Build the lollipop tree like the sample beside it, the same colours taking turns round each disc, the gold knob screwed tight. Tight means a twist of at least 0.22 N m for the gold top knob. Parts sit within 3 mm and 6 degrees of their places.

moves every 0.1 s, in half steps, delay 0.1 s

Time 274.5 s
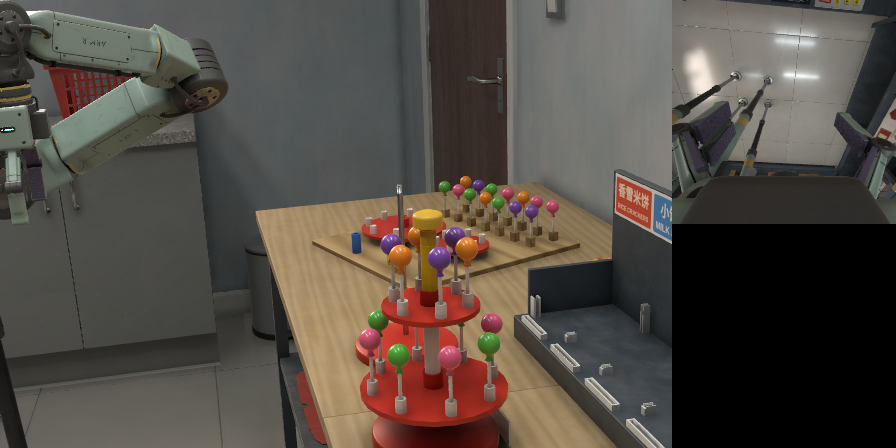C517 R393577535500600500525500403120e441542606

hold
B504500499
B515501497
B531502493
B545504490
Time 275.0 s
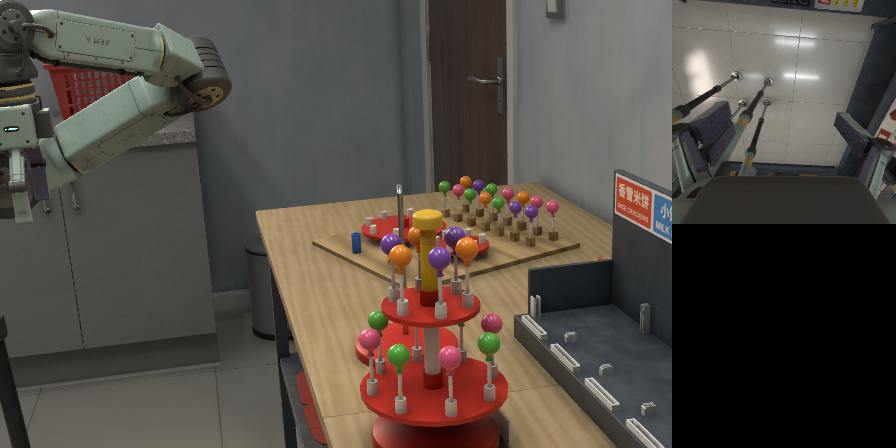C517 R395576535500600500524500403120e443542606

B555504488
B560504488
B561504487
B556504488
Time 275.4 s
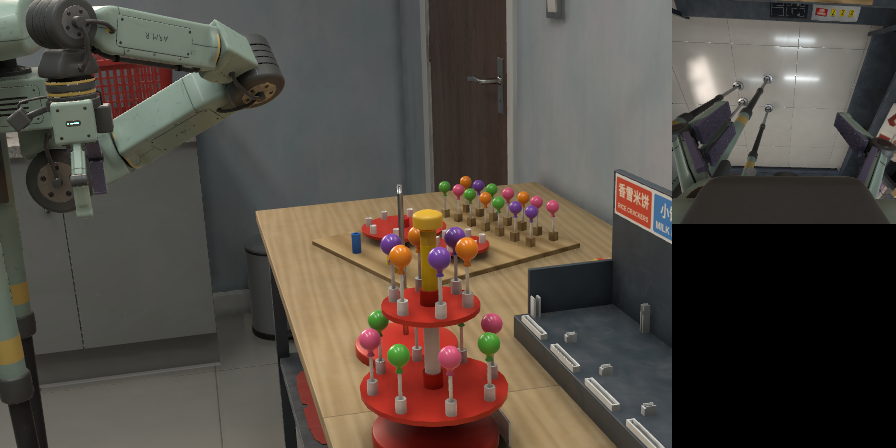C517 R416577539500600500521500402120e464542608

B548504489
B537503492
B522502495
hold
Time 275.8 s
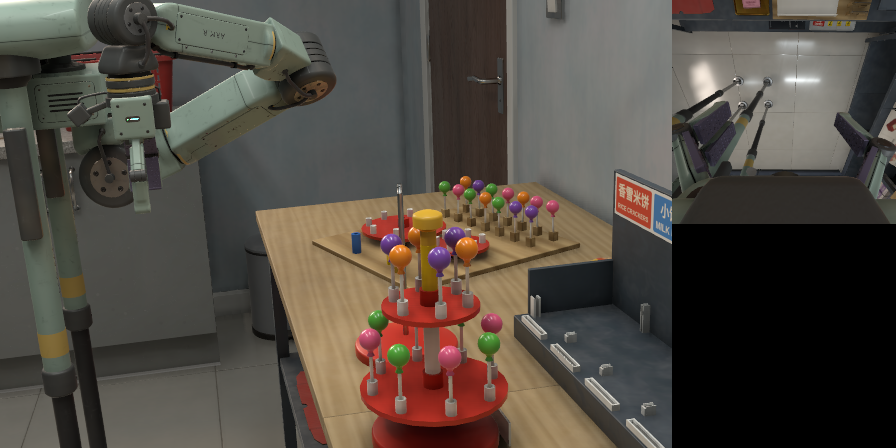C517 R433577542500600500518500402120e485542610

hold
hold
hold
hold
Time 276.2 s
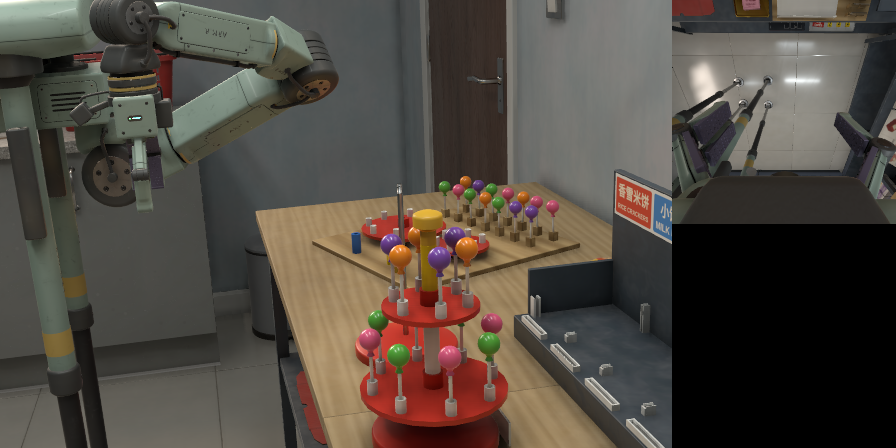C517 R433577542500600500518500402120e486542610

hold
hold
R511502519500500498460
R524504539501500496460
R540506565501500492460
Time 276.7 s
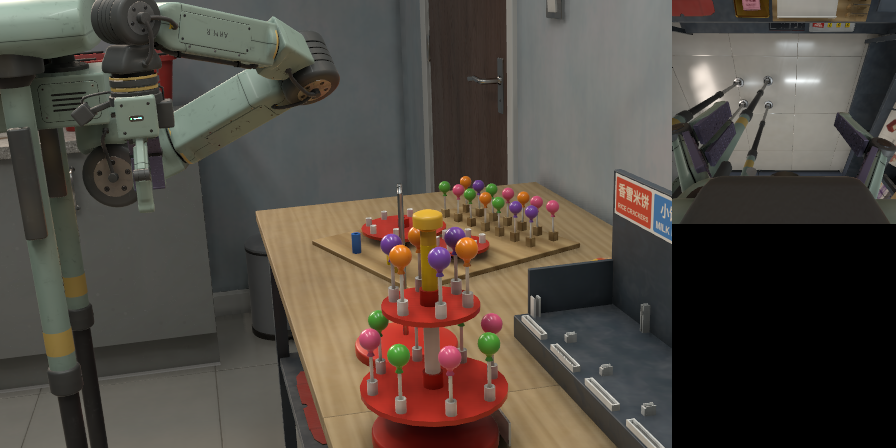C517 R434577543501600500518500402120e487542611

R551510579502500490460
R556512591502500488460e491508613
R559512594504500487460e472492634
R557510594504500487460e458490636
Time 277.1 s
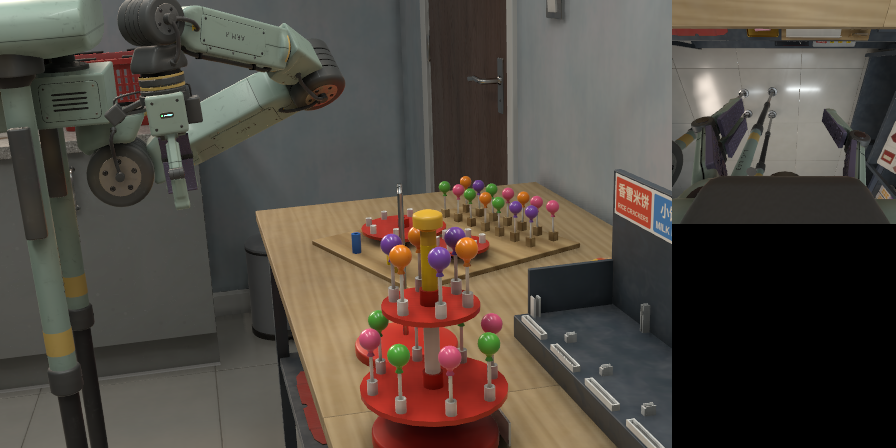C517 R444579559507600500518499402092e488546629

R557512592504500487460e446494634
R559514592504500487460e431496634
R557514592504500487466e423504629
R557514592502500488500e408506623
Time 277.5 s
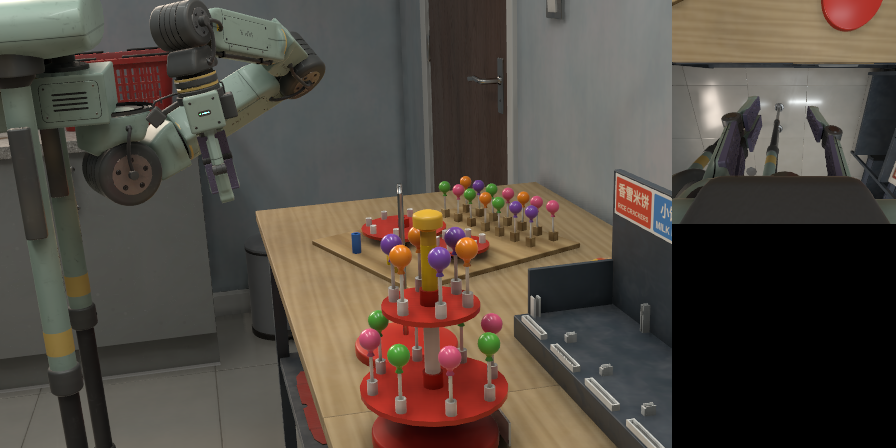C517 R454581576515599502518499402060e476545659

R559514592504498487500e393500618
R559516594504498487500e390510604
R556518591504500487500e388514590
R559518592502500488500e381516579
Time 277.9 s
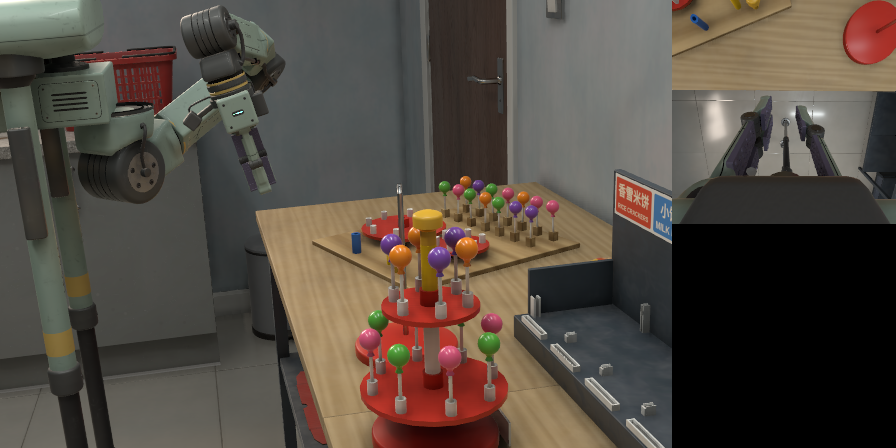C517 R468584598525597504518500402030e456548683

R559518592502500488500e391526565
R557520592502500488500e397530552
R558524590504500487500e414540544
R557526592504500487500e429556535
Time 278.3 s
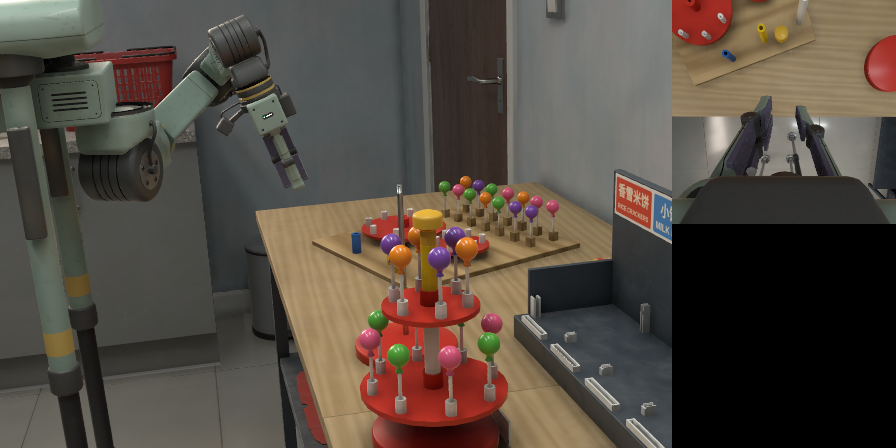C517 R480589617533594505518499402030e433553698

R556526589502500488500
R556530589502498486500
R556534587502498486500
R555542585502500488500
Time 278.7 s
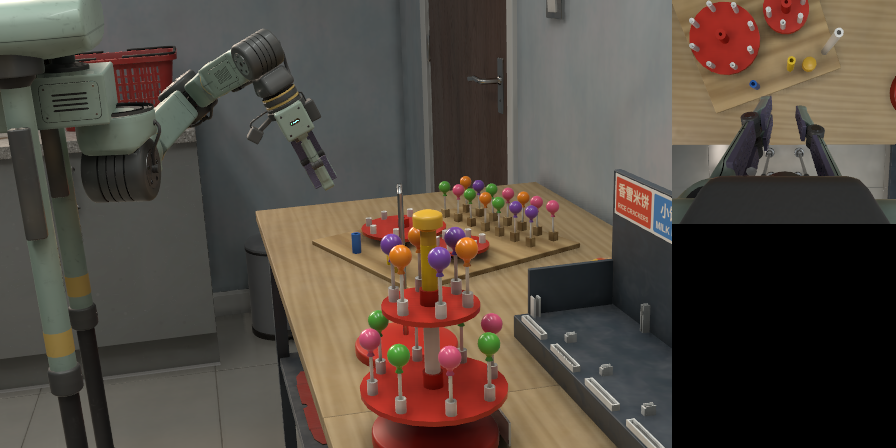C517 R492594637541591507518500402030e419566704

R553550579504500489500
R542562562503500491500
R528566540501500494500
R515558520
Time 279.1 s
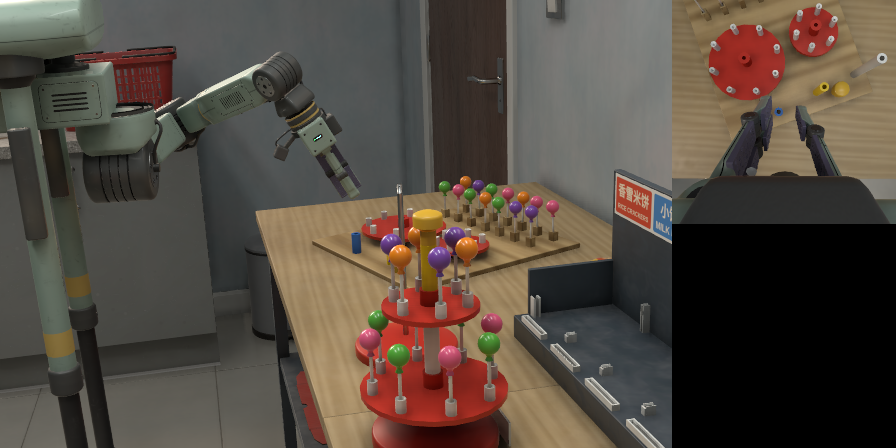C517 R502605653548588508518500402030e410580706

R507546505
R502526498
hold
hold
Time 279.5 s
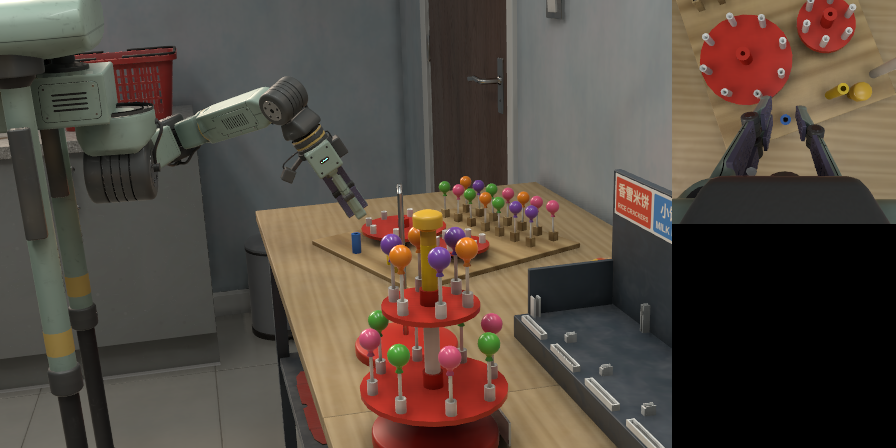C517 R504614656549587509518500402030e407586706

hold
R497518496
R495538493502498498500
R495552495
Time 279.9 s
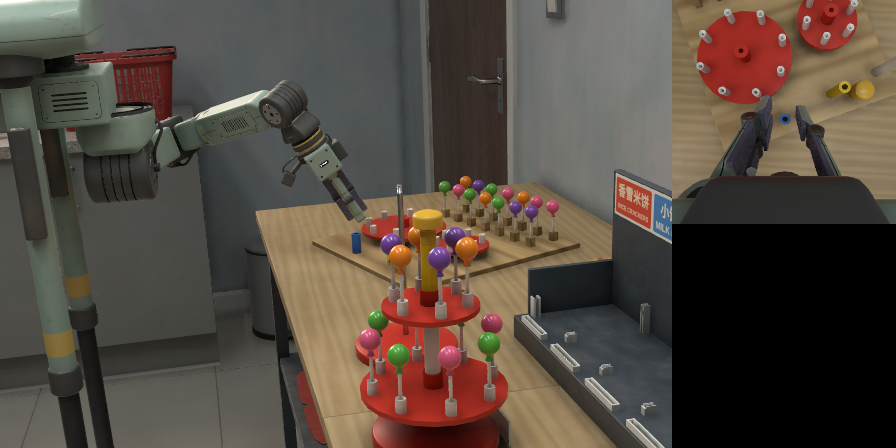C517 R503615655549587509518500402030e407586706

R497554496
R498552500e491532495
R500542500e490530498
R500524500e492518499
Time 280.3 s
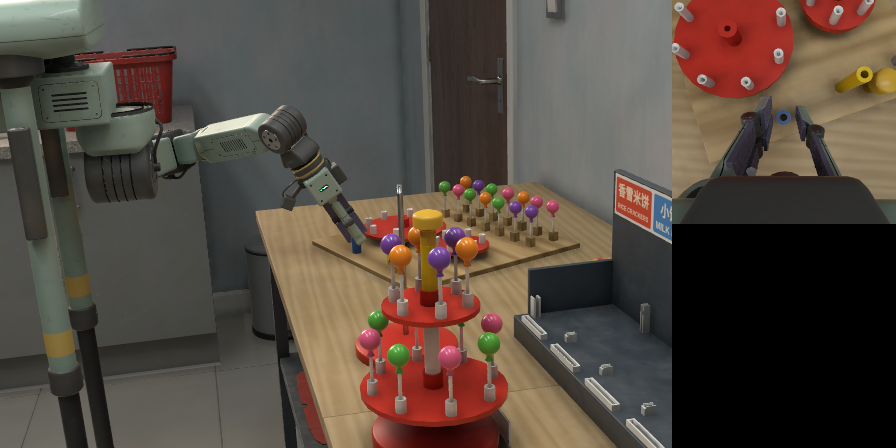C517 R503628655550586510519500402030e405592706

R498508498
hold
R500500500
R500500500500500500478
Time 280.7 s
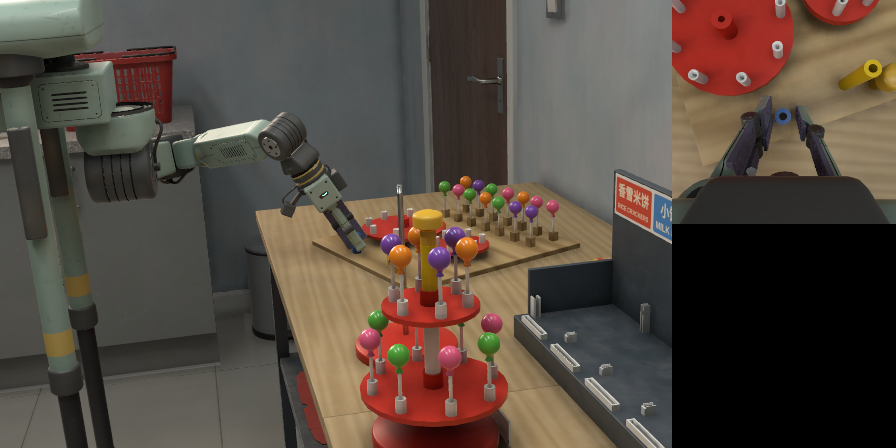C517 R503630655550586510519500402030e404595705

R500500500
hold
hold
hold
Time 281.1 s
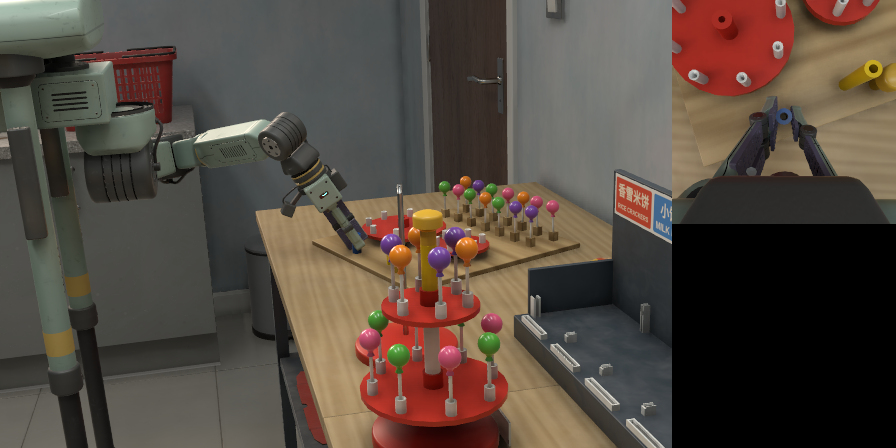C517 R503630655550586510519500402016e404595705

hold
hold
hold
R500496500
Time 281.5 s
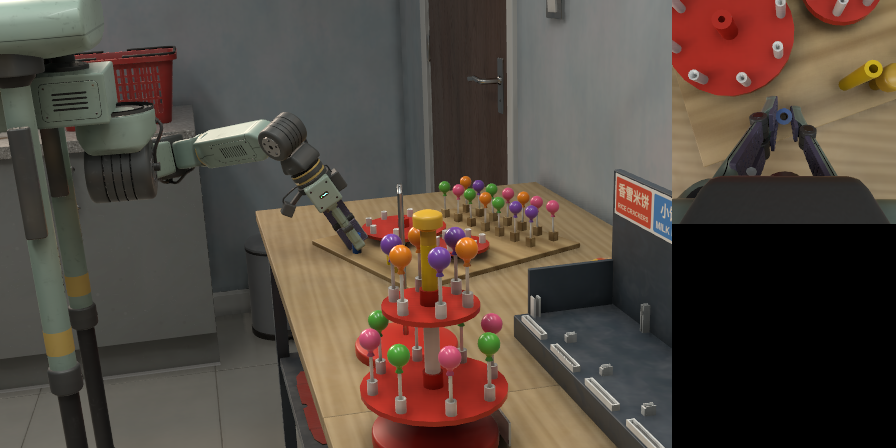C517 R503630655550586510519500402016e404595705

R500478500
R502458498
R504434483500502500500
R505420467500506500500
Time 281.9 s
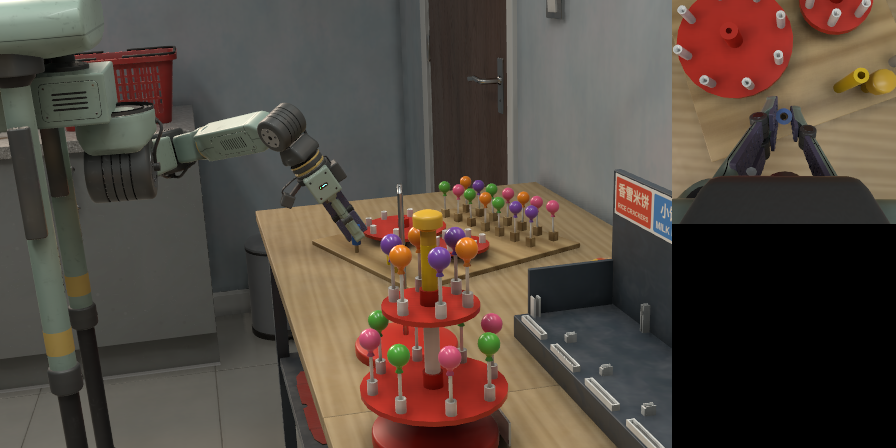C517 R503624654550586510519500402016e405592706

R508416446500508500500e564450498
R511418427498508500500e580444492
R514426419498508500500e585438487
R515428413500510500500e592434478
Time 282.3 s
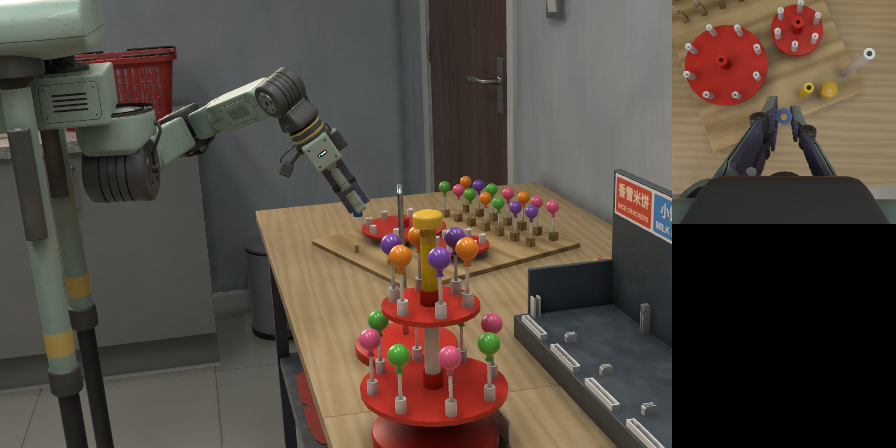C517 R504606642550586507513500401016e417581706

R515432411500512500500
R514436407500512500500
R514438405500512500500
R514442407500510500500
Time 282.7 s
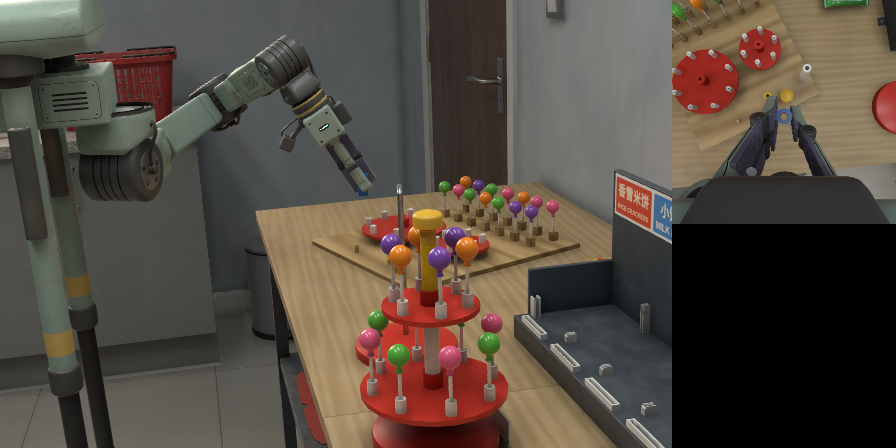C517 R507592623550587503505501400016e436566700

R516442405498510500500
R516442405498512498500
R513444403500512498500
R513448403500512498500
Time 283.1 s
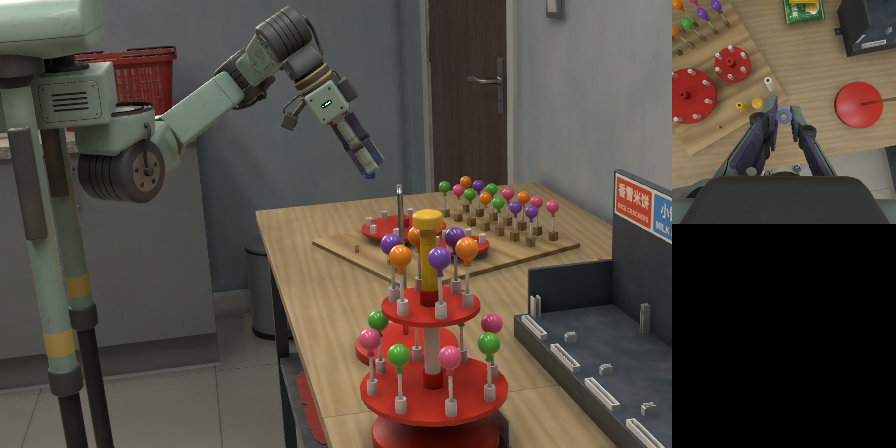C517 R510580603550586499498500400016e452553688

R515450401498512500500e561458426
R515450401498512500500
R515452399500512500500
R515454399500512498500e553478413
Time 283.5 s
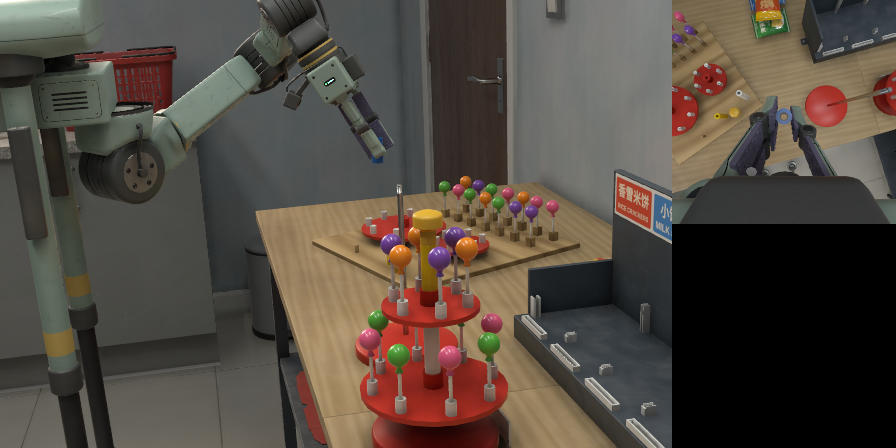C517 R513569581549587495489500401016e465543672

R515456399500512498500e559498410
R517462398498514498500e549492410
R516468396500514498500e533480412
R513476403500512498500e526482417
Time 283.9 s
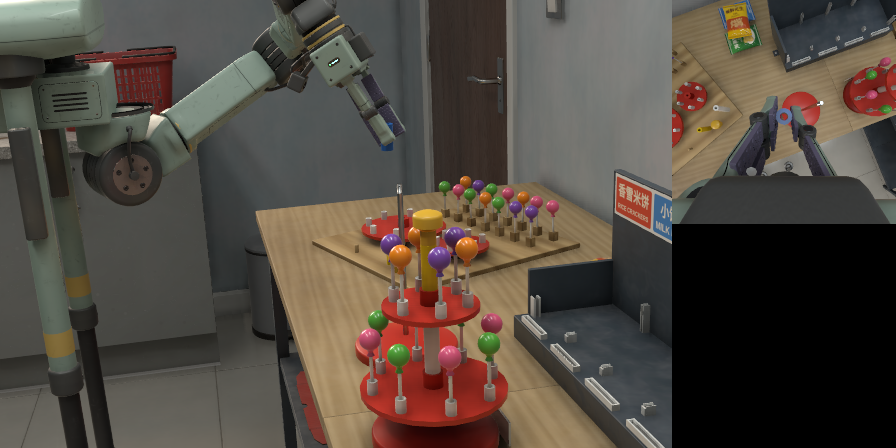C517 R517560560549587490480500402016e476539652

R509500428500508498500e527508437
R507524456e531534465
R505540483498502500500e523538490
R501538496e513528504
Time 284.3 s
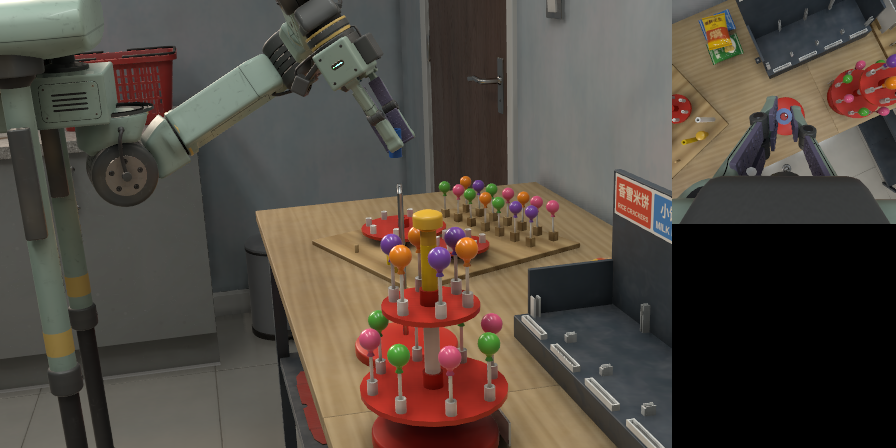C517 R519561546549586488475501403016e482539638

R500524502
hold
hold
hold
R501508496
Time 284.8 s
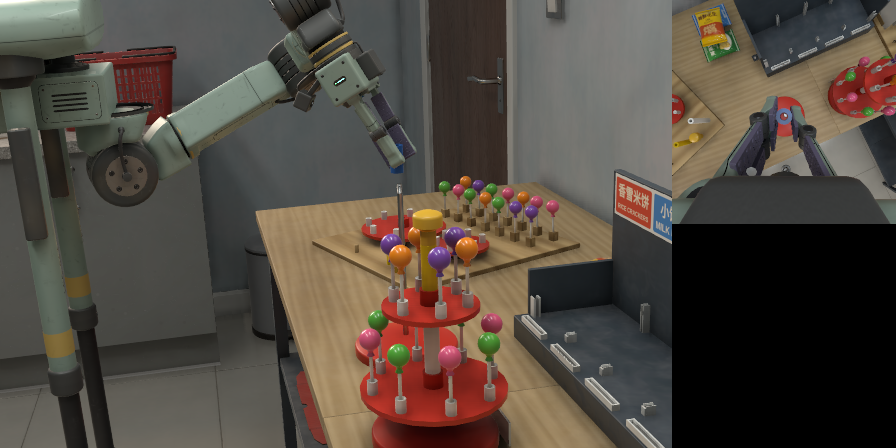C517 R519566546548587487475500403016e484543639

R503518493500500498500
R501524496
R500520498
R500512500
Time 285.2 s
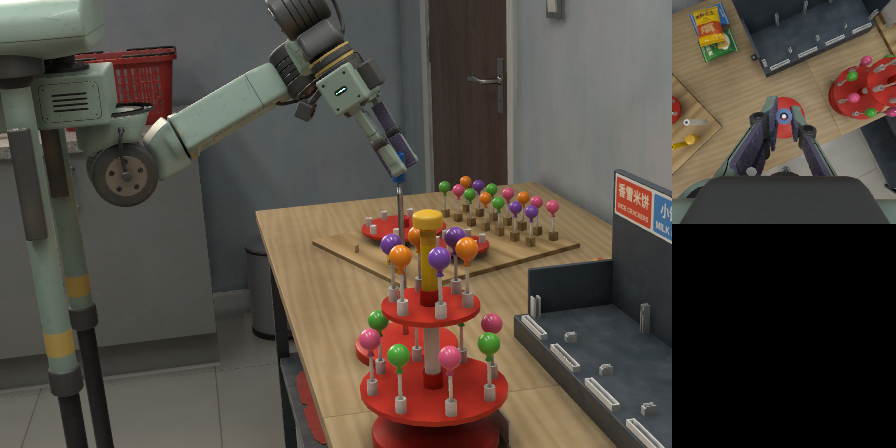C517 R519569545549586487475500403016e484544639

hold
R500502500
hold
R500504500
R500520500
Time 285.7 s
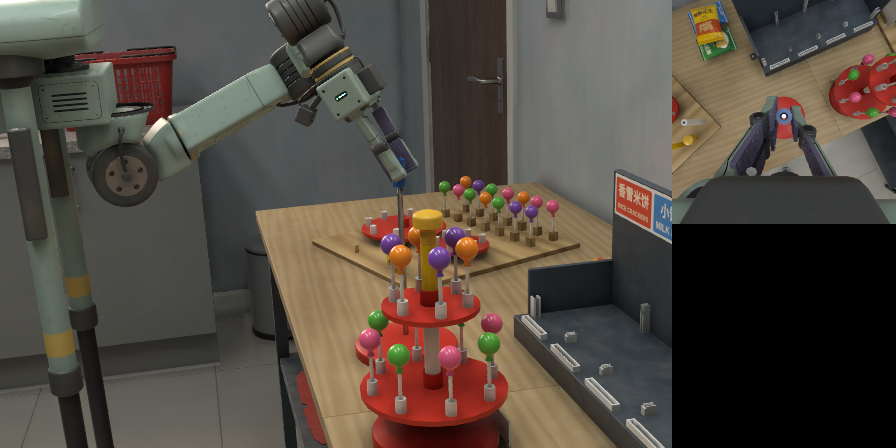C517 R519570545549586487475500403016e485545639

R500540500
R500556500
R500564500
R500566500
